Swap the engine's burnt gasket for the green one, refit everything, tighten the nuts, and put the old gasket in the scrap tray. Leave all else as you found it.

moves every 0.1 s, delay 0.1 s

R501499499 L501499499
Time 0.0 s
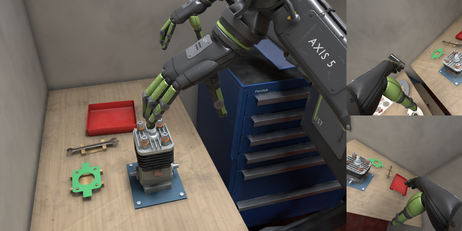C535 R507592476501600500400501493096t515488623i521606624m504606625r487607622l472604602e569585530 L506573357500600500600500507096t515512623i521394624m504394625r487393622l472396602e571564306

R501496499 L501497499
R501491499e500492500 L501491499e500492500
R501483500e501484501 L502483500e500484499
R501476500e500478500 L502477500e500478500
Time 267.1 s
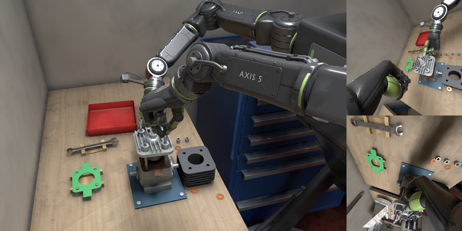C535 R474640427483500401505600499000t491528623i520535578m506544574r490540566l478539559e534583524 L495606387501600500586499449000t515457619i525453625m505453624r490459560l479460554e566546317

R506499507497510505500 Lt502482491i497508496m497510494
R506499507498510505500 Lt501490495i501507498m498506497r500499498l500499498
R507499507497509506500 Lt499498498i502503499m497502499r500499498l500499498
Rt507498503 Lt497507501i500497501m497497501r500499498
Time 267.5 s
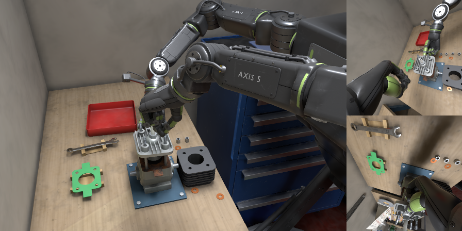C535 R473639428478501402506600500000t487529621i520534577m506544574r490540566l478539559e534583524 L495606387501600500586499449000t516455619i525452625m508453624r490458557l478459552e566546317

Rt505498502 Lt498509502i500496501m500497502
Lr500501502l501501502
Lr500501503l501501503
R507500507498509506500 Lt502489496i499503499m500506496r500501504l501501504
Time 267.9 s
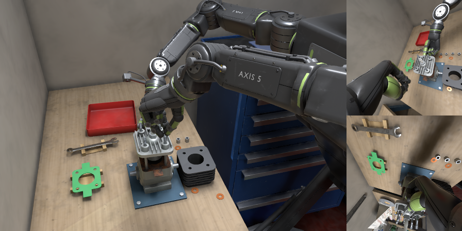C535 R473639428477500403506600499000t487530621i520534578m506544574r490540566l478539559e535583525 L495606387501600500586499449000t513462621i524452625m505450626r490457555l478458550e566546317

R507499507498511506500t505498502 Lt504473488i497510495m499513491l500501502
R507499508498511507500t504498502 Lt506466482i495514492m499517488r499500500l501500500
R507499508498511507500t505498502 Lt504476488i495509494m498512492r500499497l500499498
Lt502485493i497504498m496508496l500499498
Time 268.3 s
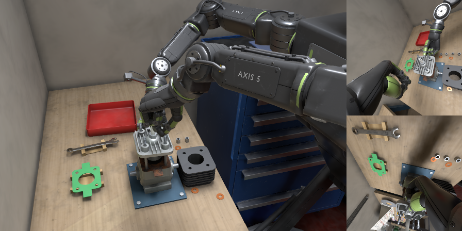C535 R472639428473500404506600499000t484532620i520534577m506544574r490540566l478539559e535582525 L495606388501600500586499449000t515456619i525455624m508452624r490458559l478459554e566546317

Lt501494497i500503499m497504498l500499498
R507501507t505497503 Lt500503500i502499501m499500500r500499498l500499498
R507501507499508507500t504498502 Lt500511503i501497502m502496503r499499498
Lm502496502r499500500l501500500
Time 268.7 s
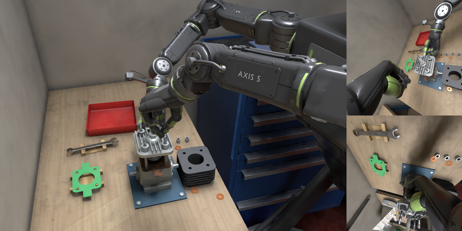C535 R472638428471500404506600498000t483533619i520534577m506544574r490540566l478539559e535582525 L495606387501600500586499449000t515453618i525452625m503453623r490457556l478458551e566546317

Lt499507502r500501502l501501502
Lt501490497i498506498m500505497r500502504l501502504
R507501508499508506500t504498502 Lt503474489i496512494m499513492l500501503
R507500508499510506500t503498502 Lt505466482i494516491m498517488r500500501l500500501
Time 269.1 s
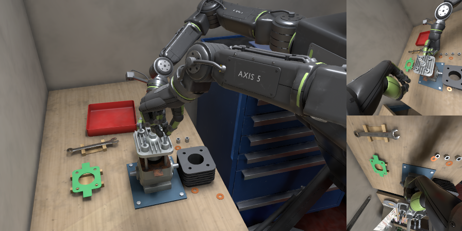C535 R472638428470500405506600498000t482533619i520534577m506544574r490540566l478539559e535582525 L495606388501600500586499449000t514461621i525451625m505450625r490458557l479459552e566546317

R506499508499511506500t503498502 Lt504476488i495511494m498512492r500499497l500499498
R506499508499511506500 Lt502485492i497505497m496508495r500499497
R506500508 Lt501494497i500504499m497504498l500499498
Rt504497502 Lt500503500i502501500m499500500r500499498l500499498
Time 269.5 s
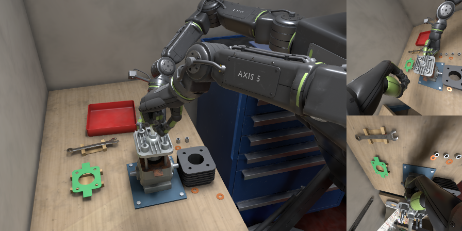C535 R472637428464500407506600498000t480536617i520534578m506544574r490540566l478539559e536581526 L495606388501600500586499449000t515455619i522451625m506452624r490457557l478458552e566546317

Rt503497502 Lt499510503i501497501m502495503r500499498
Lr499500500l501500500
Lm501497502r500501503l501501502
R506502509500507505500 Lt501497499i499503499m500503498r500502504l501502504
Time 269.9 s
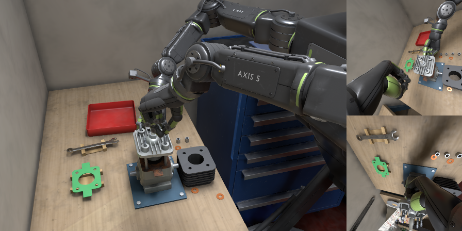C535 R471637428464499407505600497000t480536617i520534577m506544574r490540566l478539559e536581526 L495606388501600500586499449000t514460621i525450625m505450625r490457555l478458550e566546317

R506501508499507507500 Lt503480492i496511496m500511494
R506499508499507508500t502498502 Lt505467482i494517491m499517488r500500501l500500501
R506498508499507509500t502498502 Lt504472485i495514492m499514490r500499498l500499498
R505498507499507510500 Lt503483491i497510495m500509494
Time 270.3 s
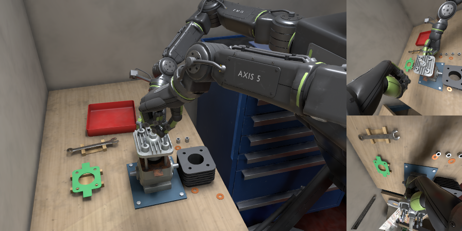C535 R471636428464497407503600496000t480538616i520534578m506544574r490540566l478539559e536581526 L495606388501600500586499449000t515454619i524453625m504454623r490458559l478459554e566546317

Lt501491496i500508497m499504498r500499497l500499498
Lt499499499i501504499m498500500l500499498
R506501508t501496502 Lt498508502i499497501m499496502r500499498
Lt498510502i500497501m500496502
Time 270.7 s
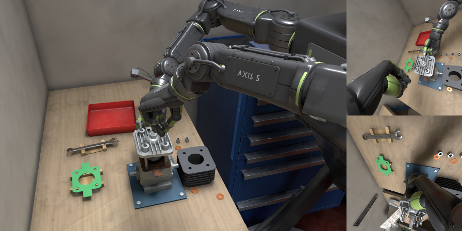C535 R471635428463495407499600495000t480540616i520535578m506544574r490540566l478539559e537581526 L495606388501600500586499449000t516454619i525452625m505454623r490457556l478458551e566546317

Lm500496502r500500502l501501502
R506500507499506508500 Lr500501503l501502503
R506499507499506509500 Lt501489497i498506498m500506498r500502504l501502504
R505498507498505510500t500497501 Lt504473489i495514494m499513493r500501502l501501502
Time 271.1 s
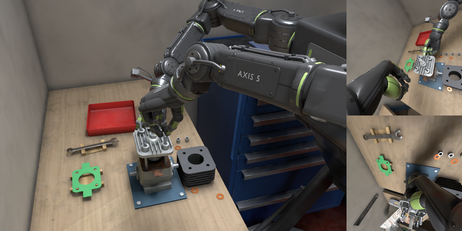C535 R471635428463494407497600495000t480541616i520535578m506544574r490540566l478539559e537581527 L495606388501600500586499449000t514463621i525449626m505450625r490457557l478459552e566546317

R505497507498505510500 Lt505466483i494518491m499517489r499500500l500499500
R505498507499506509500 Lt504473485i495514492m497514490r500499498l500499498
R505498507499506508500 Lt502481490i497510495m496510493r500499497
Lt501490494i500506497m497506496l500499498
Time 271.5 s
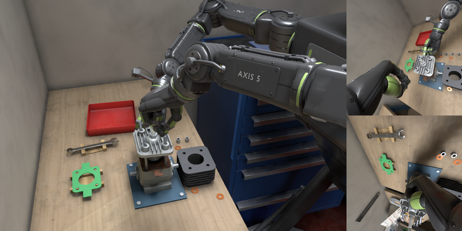C535 R471634428464492407494600494000t481543615i520535579m506544574r490540566l478539559e538582527 L495606388501600500586499449000t516455620i523452625m508452624r490458559l478459553e566546317

Rt500497501 Lt500498498i500502500m496502499r500499498l500499498
Lt499507501i499496502m497498501r500499498l500499498
R506498507499505509500 Lt499509502i500496501m500497502l500500499
R505497507499505511500 Li500498501r500501502l501501502
